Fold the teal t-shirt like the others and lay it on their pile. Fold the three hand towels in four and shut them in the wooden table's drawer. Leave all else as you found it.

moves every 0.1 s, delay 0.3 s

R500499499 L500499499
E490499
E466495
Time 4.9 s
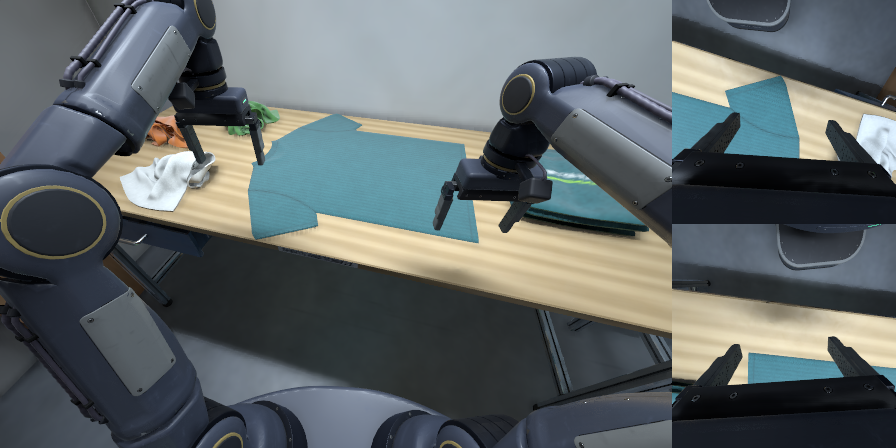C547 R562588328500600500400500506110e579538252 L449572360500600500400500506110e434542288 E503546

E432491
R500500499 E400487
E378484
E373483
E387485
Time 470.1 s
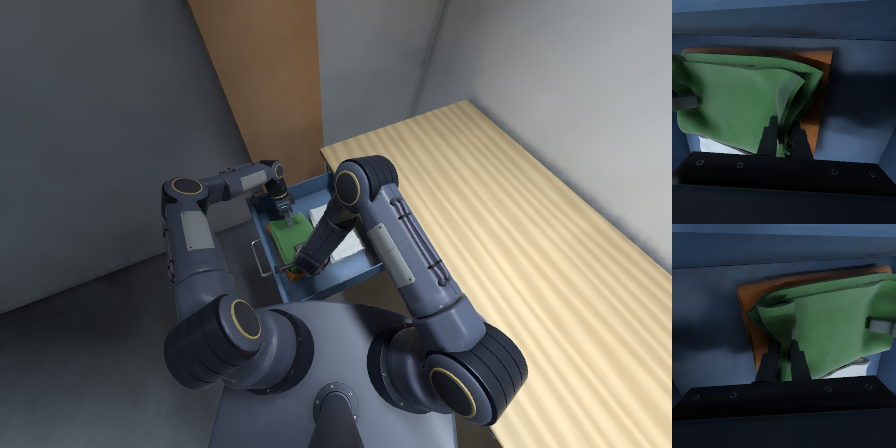C561 R473717334484592536462461584013e514592320 L456717371516592464462539584013e413623333 E506560

L500497499
hold
hold
hold
hold
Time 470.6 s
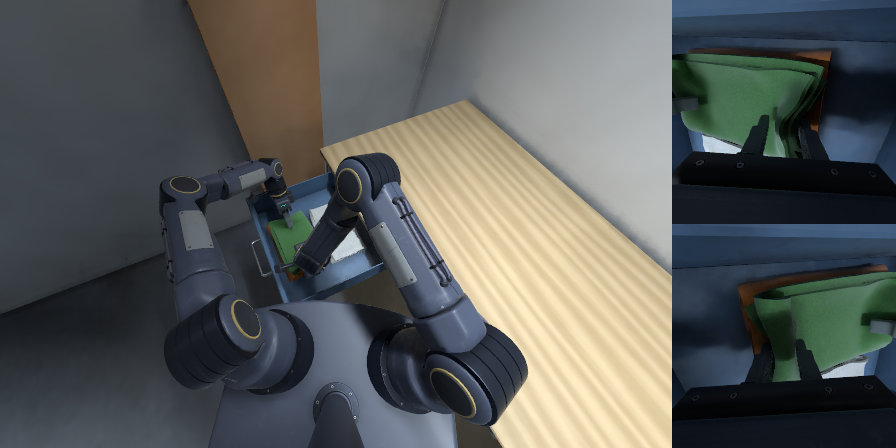C561 R473715334484592535462461584029e514590320 L456715372516592464462539584037e413622333 E506560

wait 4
R501494497 L499493501501500501500
R502488495499499500500 L499487503502500502500
R503480493497499499500 L498479505504499502500
R504474491496500498500 L498474506504500502500
R504471492497500498500 L498470506504500502500
R505471493497500498500e501484491 L500470504504500502500e495482497
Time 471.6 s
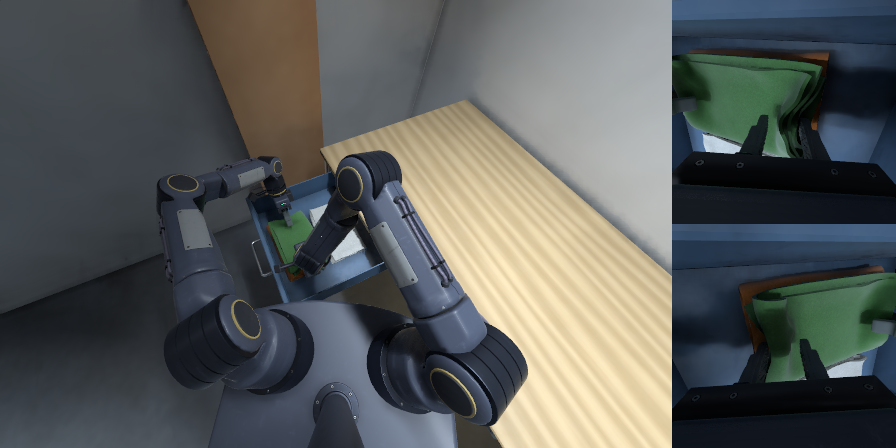C561 R473713333484592535462462584039e515587319 L455713372515593466462538584039e413619333 E506560

R505470494496500498500e509472488 L500470503504500502500
R504470495495500498500 L500470503504500502500
R504471495496500498500 L501470502503500501500
R504471495496500499500 L502470502503500501500
R504477495497500499500 L501477501503500502500
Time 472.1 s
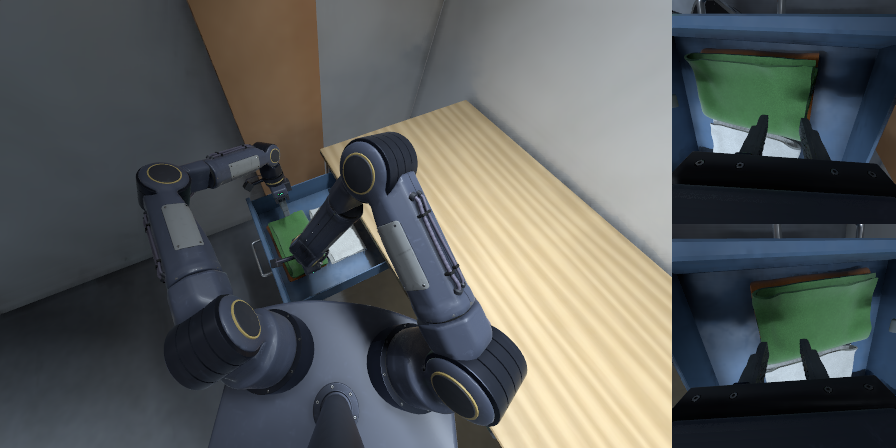C561 R475700330487595529460468586039e517572313 L454700375512595472460530587039e409609332 E506560

R504484497498500499500 L501484500
R502492498 L500491500
hold
L501499499
hold
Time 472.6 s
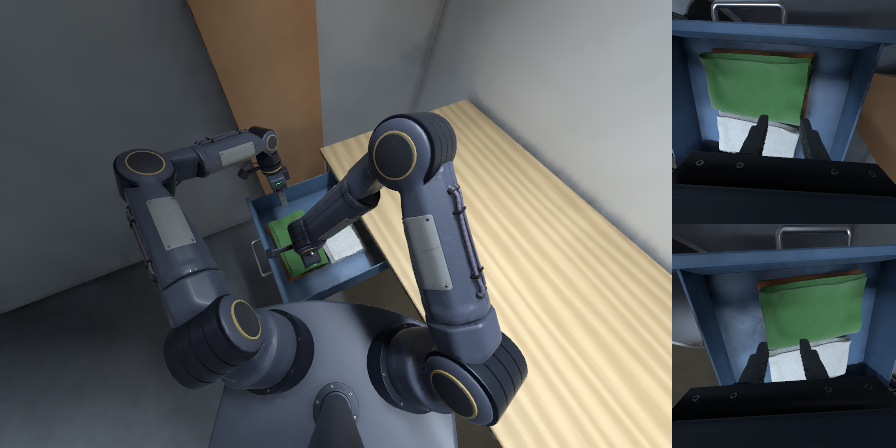C561 R477686328489597523460475588039e526563311 L454686377509597478459524588039e408598330 E506560

hold
hold
R500499500
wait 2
L501499499501500500500
hold
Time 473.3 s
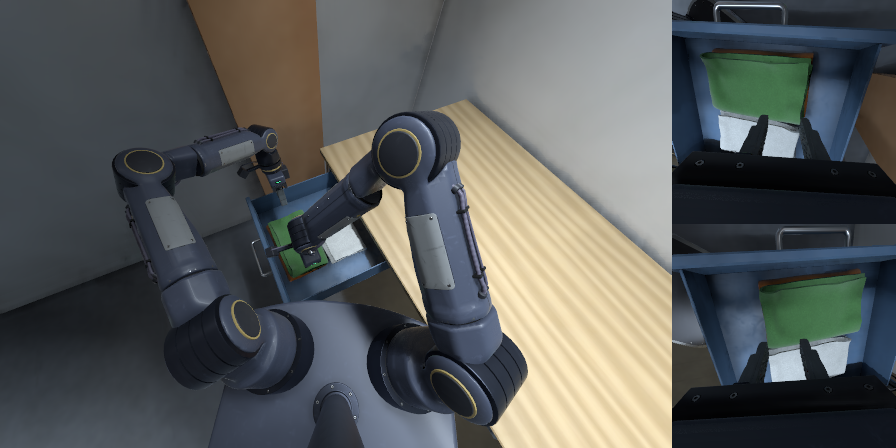C561 R477684328489597522459475588039e527563311 L454684377510597478459524588039e408598330 E506560

hold
R507494500500498499521 L497498495500497500495
R514489501499496498500 L493497491500493500500
R523481502498494498500 L489496487500489499500
R529477502497492497500 L486495484500486499500
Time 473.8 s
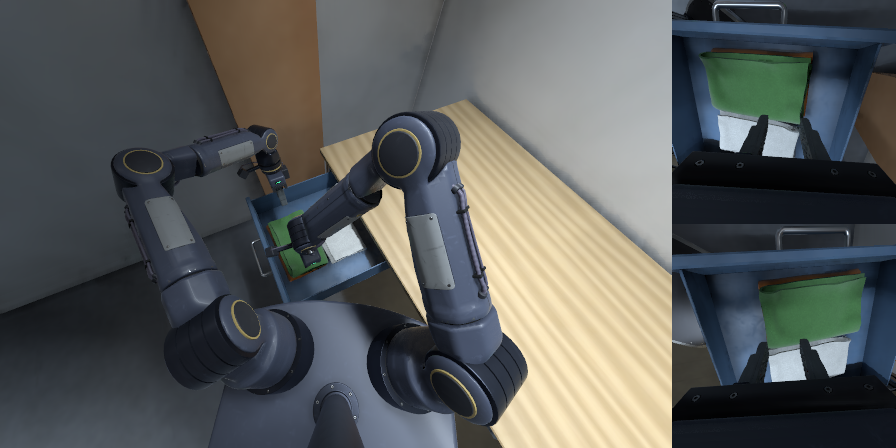C561 R477684328489597522459475588039e527563311 L454684377510597479459523588039e408598329 E506560

R534474502497491496500 L484494481500484499500
R533474502497490496500 L484495481500483498500
R533475502497490496500 L484496481500483498500
R533476502497491496500 L484496481500484498500e481492478
R532479501497491497500 L486498482499485497500
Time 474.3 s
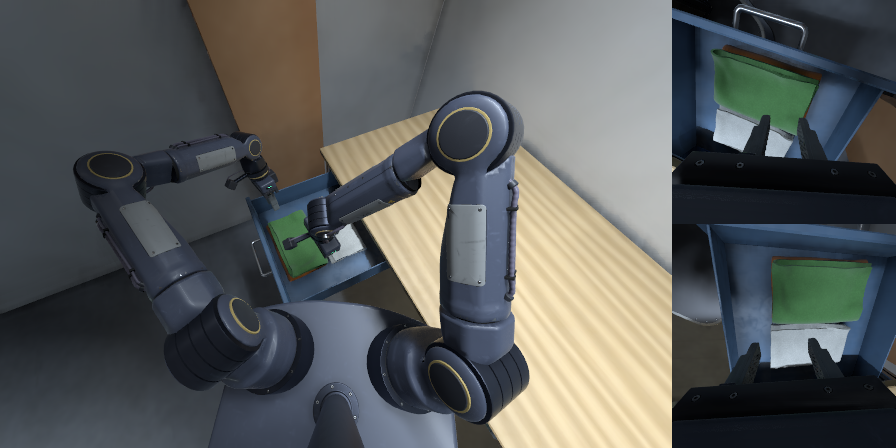C561 R489675329492598518448481583060e544557311 L448683370515597481442524578034e400592322 E506560

R531482500498490498500 L487501482499485495500
R531485499498490498500 L489503482500485493500
R531486499498490498500 L490505482500485493500
R530486499498490498500 L490505483499485493500
R530486498498490498500 L489505483499485493500
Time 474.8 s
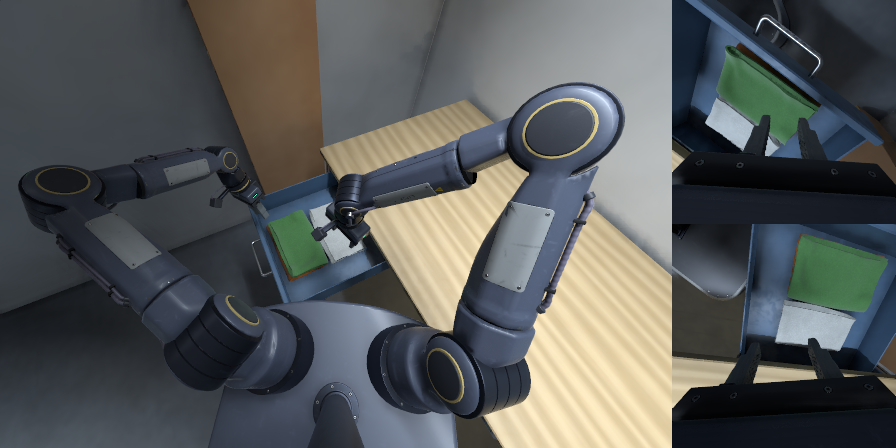C561 R507662330495599511431488572060e565552306 L439682360527595487422529555034e389588310 E506560

R530487498497490498500 L489505482500485492500
R530487498497490498500 L489505482500486492500e484507472
R530486499498490498500 L489505483499486493500e485508472
R529486498498491498500 L490505484499486493500
R530487498498491498500 L490505484500485493500
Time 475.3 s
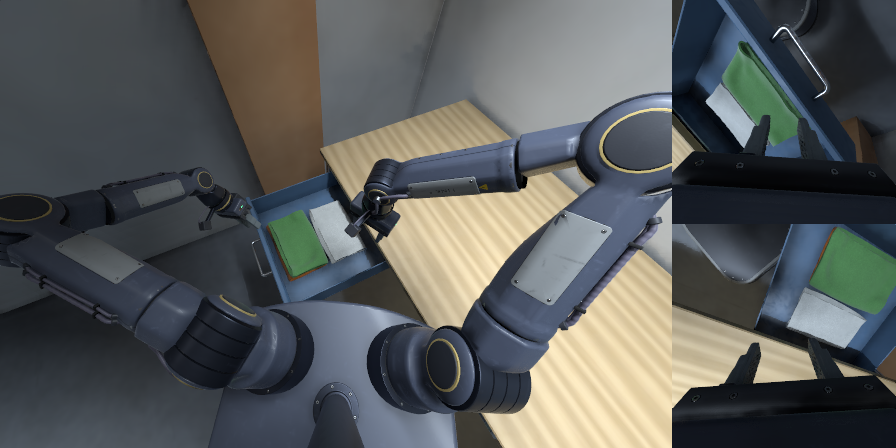C561 R523655330496600506419494558060e580550297 L433685351542590496415541531034e380588296 E506560

R531487499498490498500 L489505483500485493500
R531487498498490498500 L489506484500485493500
R531487496498490498500 L491509485500486493500
R532488493499490499500 L495515486499487492500
R534489491499490500500 L499520488499487490500
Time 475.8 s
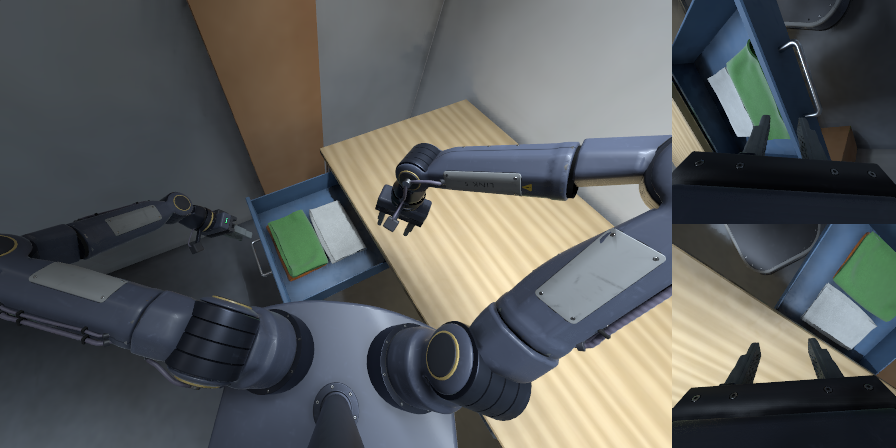C561 R538648329499600502410498544060e590547286 L427688344552585507415552509034e373592281 E506560

R536489488499490500500 L501525490499487489500
R537489486500490499500 L503528491499488489500
R537489485500489499500 L503529492499488490500e497542479
R536489486500490500500 L503528492499489490500
R530491489500492500500 L503523493499491492500
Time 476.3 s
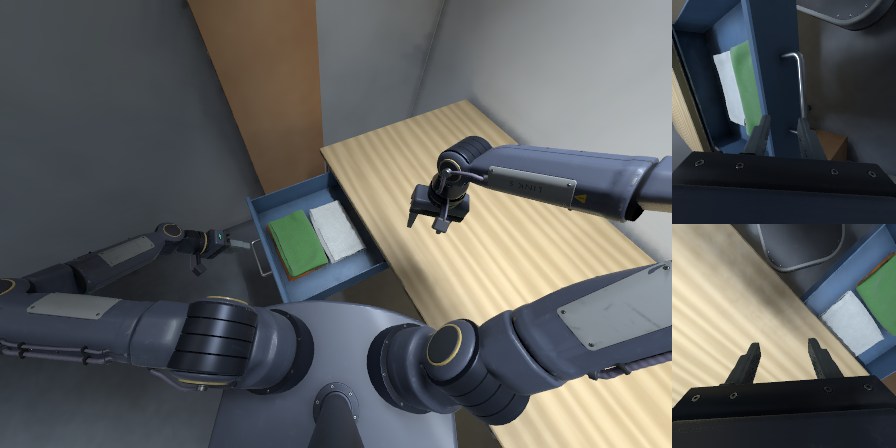C561 R557641325500600500403500525060e595543271 L425699337564574522427567486034e368604268 E506560

R521495492500494500500 L502515495499494495500
R511497496 L501508497500496497500
R504499498
hold
hold
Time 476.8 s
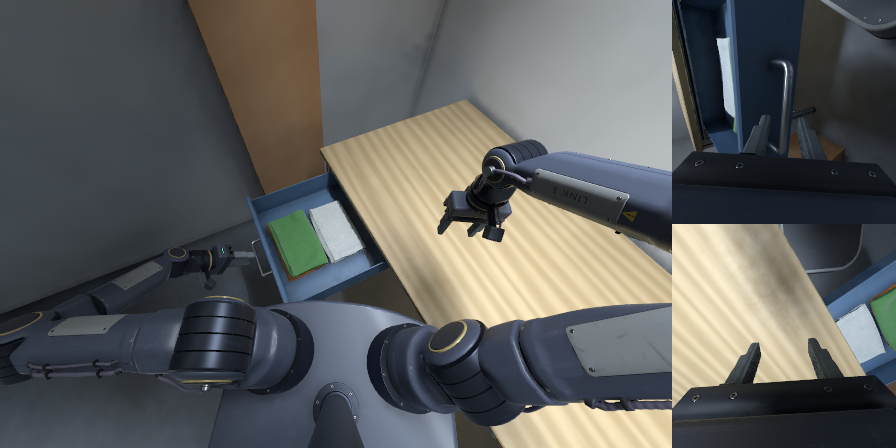C561 R572637319500600500400500510060e591538255 L426711334570565531441576474034e368622259 E506560

L503502501500501501493
L506504502
L510507504
L513510505
L514511506
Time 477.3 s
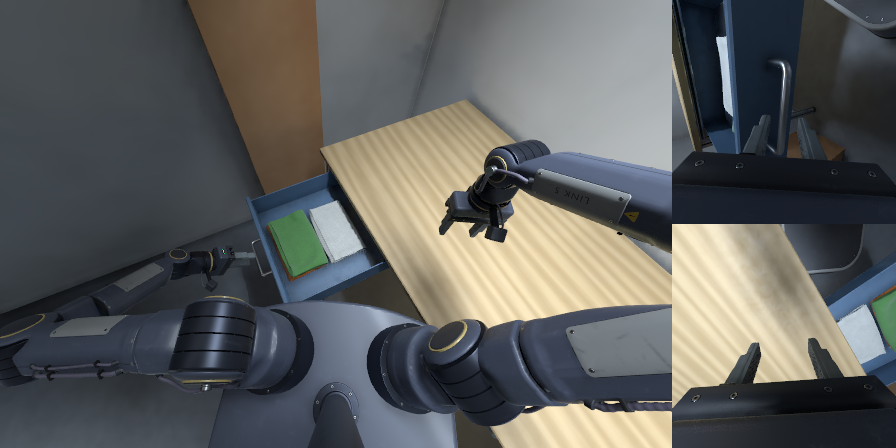C561 R572637319500600500400500510060e591538255 L426712334570564532441577474034e368624258 E506560

L514511505
L511509504
L508506503
hold
hold
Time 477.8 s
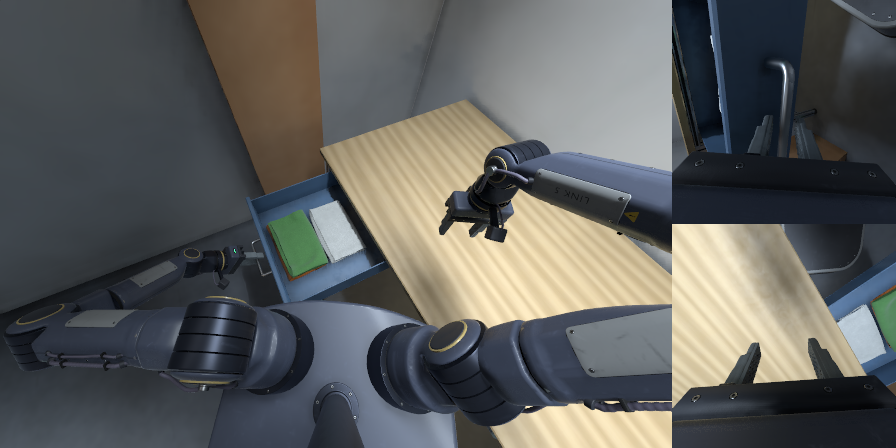C561 R572637319500600500401500510060e591538255 L433718337570564532441576474027e369628263 E506560

L501500499
hold
L501499499499500500473
hold
L500499499500500500500
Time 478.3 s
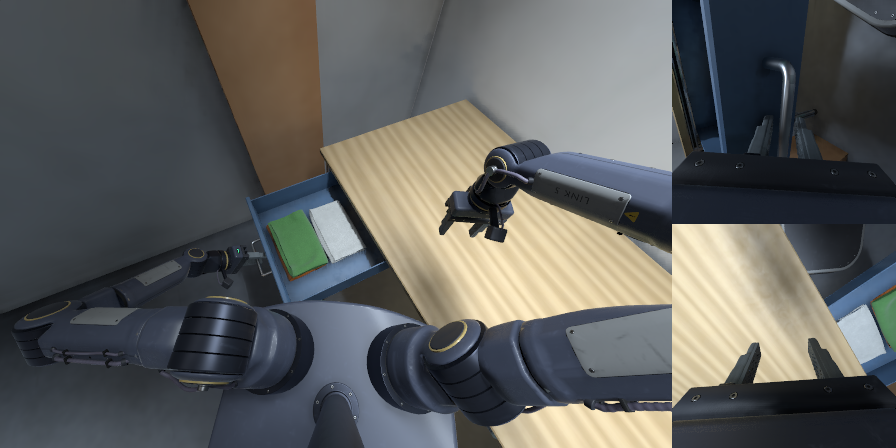C561 R572637319500600500401500510060e591538255 L434719338570565532441576474027e369630265 E506560

hold
hold
hold
hold
hold
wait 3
